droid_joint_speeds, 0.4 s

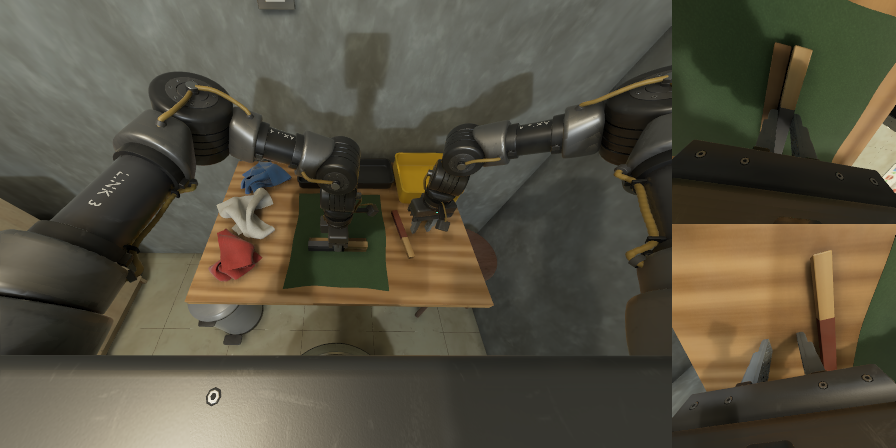R joints 99 30 -127 100 -56 2 -30, 514 -260 19, 0 0 -100, -15 99 1, 36. L joints 93 -3 -112 95 -67 1 97, 451 -6 32, 0 0 -100, -100 2 0, 19. Torso joints 716. Base. Head 0 55. Camera 122 0 601, 57 0 -82, 0 -100 0

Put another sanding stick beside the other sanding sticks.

[0.06, 0.01, 0.02, 0.05, -0.05, 0.04, 0.03, 0.68, 0.00, 0.00, 0.00, 0.00, 0.00, 0.00, 0.00, 0.73, 0.000, 0.000, 0.000, 0.000, 0.00, 0.00]
